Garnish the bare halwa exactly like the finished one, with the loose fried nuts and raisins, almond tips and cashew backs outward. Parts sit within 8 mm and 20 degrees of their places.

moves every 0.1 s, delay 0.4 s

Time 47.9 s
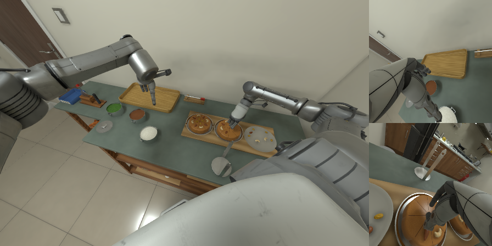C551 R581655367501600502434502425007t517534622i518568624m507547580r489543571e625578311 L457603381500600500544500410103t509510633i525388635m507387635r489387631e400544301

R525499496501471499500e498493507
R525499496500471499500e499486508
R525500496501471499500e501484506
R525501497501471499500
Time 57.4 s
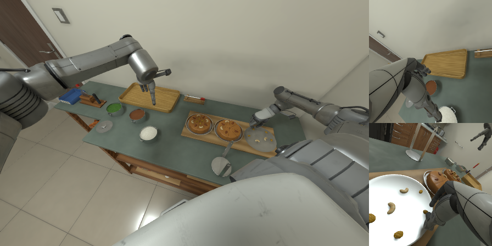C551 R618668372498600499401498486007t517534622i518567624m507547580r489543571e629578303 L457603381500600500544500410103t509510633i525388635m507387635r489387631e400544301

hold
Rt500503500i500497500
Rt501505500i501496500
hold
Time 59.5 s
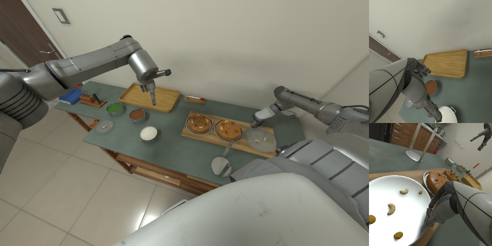C551 R618665372498600500401498486000t518541622i519562623m507547571r489544563e631575303 L457603381500600500544500410103t509510633i525388635m507387635r489387631e400544301

R467478499500505501500t500505498m500501499r500501499
R456485501500506501500
R452492501500506501500e500494503
R450497501500506502500e498498505
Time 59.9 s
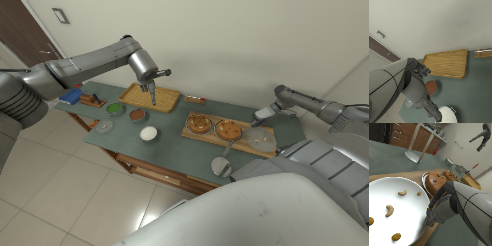C551 R615660372498600499401498488000t518541622i519562623m507548569r489545561e633570301 L457603381500600500544500410103t509510633i525388635m507387635r489387631e400544301

R450499501501506502500
R452501501501506502500
R455505501501506501500
R464510500500506501500
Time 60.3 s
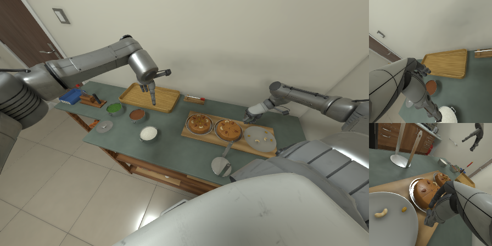C551 R598655373497600499400497496000t518541622i519562623m507549568r489546560e634565301 L457603381500600500544500410103t509510633i525388635m507387635r489387631e400544301

R476514500501505501500
R487514499501503501500
R494510499501502501500
R498505499t500503499i500498499
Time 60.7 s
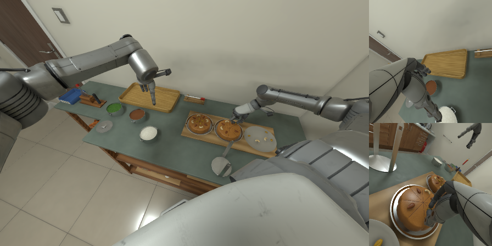C551 R579656374496600500400496505000t518541622i519562623m507549568r489546560e632568304 L457603381500600500544500410103t509510633i525388635m507387635r489387631e400544301

R500502498t500501500i500499500
Rt500499500i500501500
hold
Rt500498500i500502500
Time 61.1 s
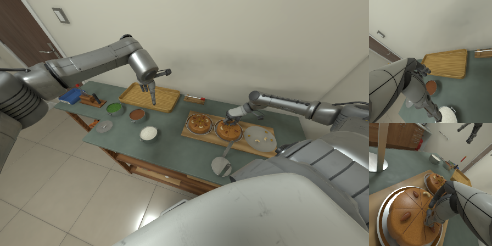C551 R574662374495600500401495509000t518541622i519562623m507549568r489546560e631572303 L457603381500600500544500410103t509510633i525388635m507387635r489387631e400544301

hold
Rt500497500i500502500m500500501r500499501
Rt500497500m500499506r500498505
R499495499i499501500r500499506
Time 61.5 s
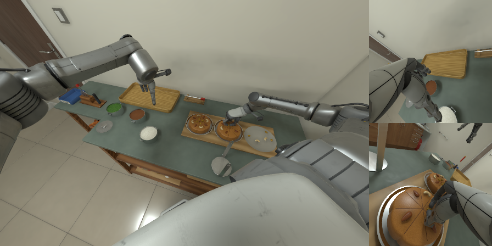C551 R574662374495600501401495509000t518540622i519563623m507549568r489546560e631573303 L457603381500600500544500410103t509510633i525388635m507387635r489387631e400544301

R499488499m500500506r500499506
R500487499t500499500m500500506r500499506
Rm500500502r500499505
Rm500500502
Rm500500502
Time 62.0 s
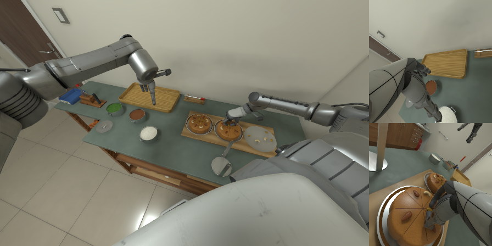C551 R574661375495600501401495509004t517537622i519566623m507548573r489545565e631571303 L457603381500600500544500410103t509510633i525388635m507387635r489387631e400544301

R499498499
R505494497500502500500t500498500i500502500m500500502
R515488493500506500500m500500502e507481494
R527487488500511499500
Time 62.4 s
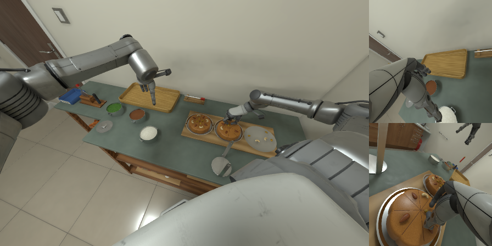C551 R574659375495600501401495509005t517536622i518566623m507548578r489544571e632570303 L457603381500600500544500410103t509510633i525388635m507387635r489387631e400544301

R538490485500514499500t500499500
R546496482500515500500
R550498481500515500500
R551499481499516499500
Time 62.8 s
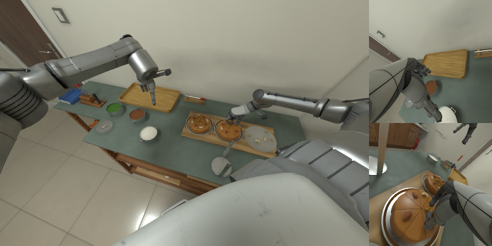C551 R580656372495600501402495517007t517534622i518568623m507547580r489544571e635562300 L457603381500600500544500410103t509510633i525388635m507387635r489387631e400544301

R550499481499516499500
R550500481500515499500e509490476
R550500480500515499500
R547500482499516499500
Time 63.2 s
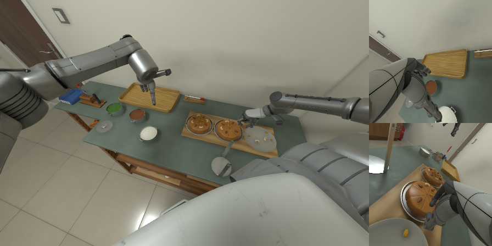C551 R599655365496600502408496539008t517534622i518568623m507547580r489544571e640553289 L457603381500600500544500410103t509510633i525388635m507387635r489387631e400544301

R543502483499516499500
R533505487499514499500
R522508491499512499500
R512507495500509499500
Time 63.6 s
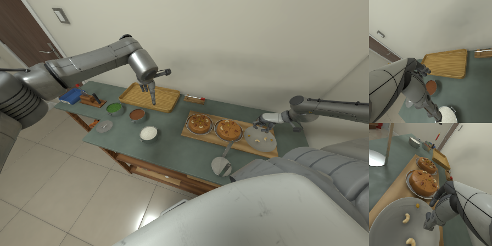C551 R620655358497600502419497558008t517534622i518568623m507547580r489544571e643549278 L457603381500600500544500410103t509510633i525388635m507387635r489387631e400544301

hold
hold
hold
hold
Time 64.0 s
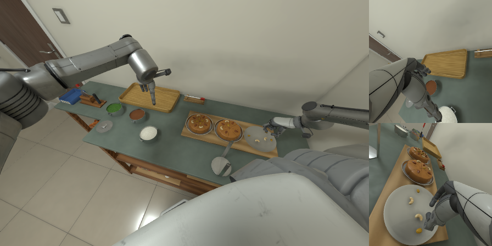C551 R631658354498600501431498572008t517534622i518568623m507547580r489544571e644550273 L456603381500600500544500410103t509510633i525388635m507387635r489387631e400544301

R498510497
R496521495e498515507
R496525496e498520506
R498522497
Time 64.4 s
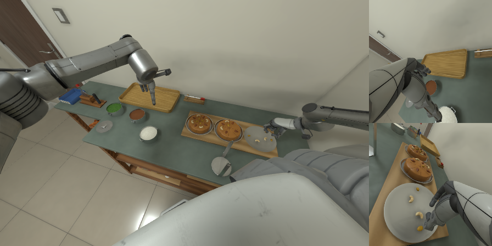C551 R631658354498600501431498572008t517534622i518568623m507547580r489544571e644549272 L456603381500600500544500410103t509510633i525388635m507387635r489387631e400544301

R499517498
R499509499
R499504498
hold
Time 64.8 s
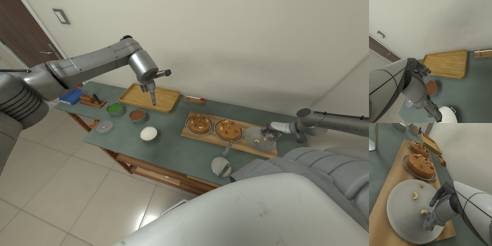C551 R630668352498600501431498572008t517534622i518568623m507547580r489544571e643557274 L456603381500600500544500410103t509510633i525388635m507387635r489387631e400544301

hold
Rt500501500
Rt501504500i500496500
hold
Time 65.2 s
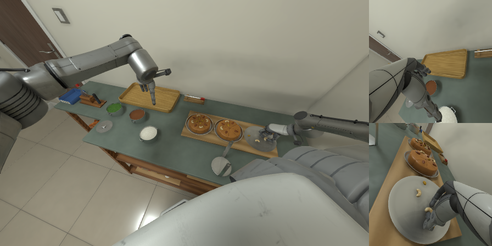C551 R629671353498600501431498572007t517534622i518568623m507547580r489544571e643559274 L456603381500600500544500410103t509510633i525388635m507387635r489387631e400544301

Rt501504500
Rt501504500i501496500
Rt501504501
Rt499500500i500501500
Rt500502499i500498499m500500499r500500499
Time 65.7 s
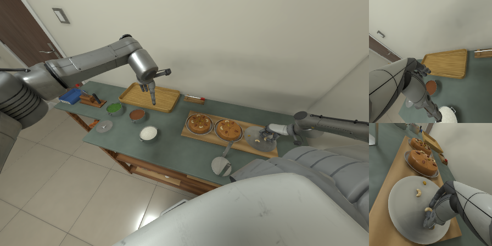C551 R629670353498600501431498572002t518538622i519564623m507547580r489544571e643559274 L456603381500600500544500410103t509510633i525388635m507387635r489387631e400544301

Rt500505498i500495498m500500496r500500497
Rt500505498
Rt501506498i501495498m500500497r500500497
R500496499m500500497r500500497
